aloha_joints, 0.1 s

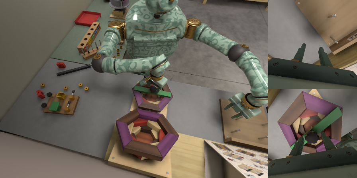R joints 109 18 -78 98 143 -128 -9, 484 -37 157, 0 1 -100, -70 -72 0, 54. L joints 109 39 -80 58 132 -129 -4, 643 353 146, 0 0 -100, 93 37 0, 41. Torso joints 210. Base. Camera 852 -160 790, -50 2 -87, 4 100 -1
[1.896, 0.685, -1.394, 1.015, 2.309, -2.244, -0.062, 0.37, 1.905, 0.314, -1.366, 1.705, 2.489, -2.234, -0.156, 0.49, 0.210, 0.000, 0.000, 0.000]

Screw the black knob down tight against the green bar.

[1.894, 0.686, -1.395, 1.017, 2.308, -2.243, -0.062, 0.37, 1.830, 0.292, -1.274, 1.699, 2.523, -2.377, -0.528, 0.49, 0.211, 0.000, 0.000, 0.000]
